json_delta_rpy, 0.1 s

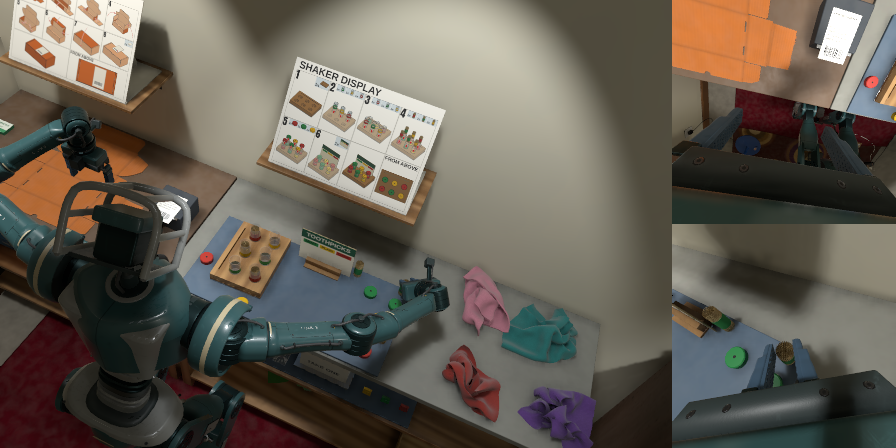R 587 -543 82, 56 45 -70, 63 -78 0, 25. L 332 361 302, 0 0 -100, 0 -100 0, 110. Base. Camera -507 -572 1566, 62 16 -77, 39 -91 12

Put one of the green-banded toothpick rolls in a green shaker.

{"right": {"position": {"x": 0.0, "y": 0.9, "z": 4.6}, "grip": 0.18}}
